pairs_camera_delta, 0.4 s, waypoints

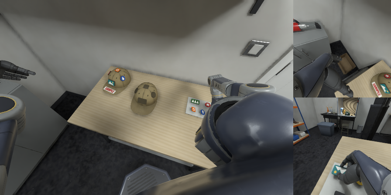R 488 118 734, 51 66 55, -35 74 -57, 9, tips 15 31 125, 16 65 125, 6 44 69, -10 41 61, -22 40 56. L -578 -122 568, 53 18 83, 82 15 -56, 96, tips 15 12 123, 21 -106 124, 4 -106 125, -13 -107 122, -28 -104 102. Base. Head -28 53. Camera 696, 0 -60 -80

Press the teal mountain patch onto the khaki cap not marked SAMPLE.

R: position x=+0 y=-18 z=-25 rotation rx=+0.0 ry=+0.0 rz=+0.1 grip=-9 thumb thumb_x=+0 thumb_y=+4 thumb_z=-1 index index_x=+0 index_y=-3 index_z=-1 middle middle_x=+0 middle_y=+0 middle_z=+0 ring ring_x=+0 ring_y=+0 ring_z=+1 little little_x=+0 little_y=-1 little_z=+0 | L: position x=+0 y=+0 z=+0 | base forward=+0 left=+0 turn_left=+0.0 | head pan=+0.1 tilt=-0.2
